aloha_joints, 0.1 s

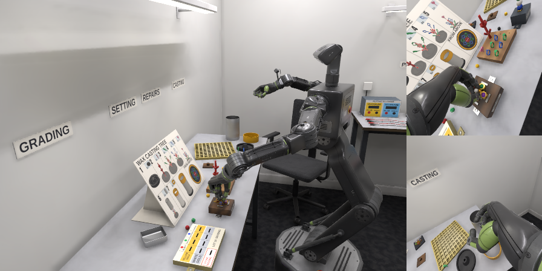R joints 79 56 -64 125 52 -60 114, 509 -96 320, 28 77 -57, 94 -35 -1, 8, tips 18 30 106, 18 64 107, 6 43 74, -10 40 66, -21 39 59. L joints 111 108 -122 55 128 -64 -77, 230 729 59, -1 1 -100, -97 23 1, 2, tips 15 -37 124, 24 -58 125, 6 -50 124, -10 -44 56, -22 -42 51. Torso joints 453. Base. Camera -376 1607 697, 59 -74 -32, -79 -61 -3
[1.934, 1.878, -2.121, 0.953, 2.237, -1.118, -1.349, 0.03, 0.015, -0.037, 0.124, 0.024, -0.058, 0.125, 0.006, -0.050, 0.124, -0.010, -0.044, 0.056, -0.022, -0.042, 0.051, 1.376, 0.981, -1.118, 2.185, 0.909, -1.043, 1.993, 0.08, 0.018, 0.030, 0.106, 0.018, 0.064, 0.107, 0.006, 0.043, 0.074, -0.010, 0.040, 0.066, -0.021, 0.039, 0.059, 0.453, 0.000, 0.000, 0.000]

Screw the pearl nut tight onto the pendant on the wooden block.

[1.884, 1.915, -2.072, 1.033, 2.194, -1.048, -1.215, 0.04, 0.015, -0.035, 0.124, 0.024, -0.060, 0.125, 0.006, -0.051, 0.125, -0.011, -0.043, 0.056, -0.022, -0.042, 0.051, 1.376, 0.983, -1.118, 2.186, 0.909, -1.042, 1.992, 0.08, 0.018, 0.030, 0.106, 0.018, 0.063, 0.107, 0.006, 0.043, 0.074, -0.010, 0.040, 0.066, -0.021, 0.039, 0.059, 0.453, 0.000, 0.000, 0.000]
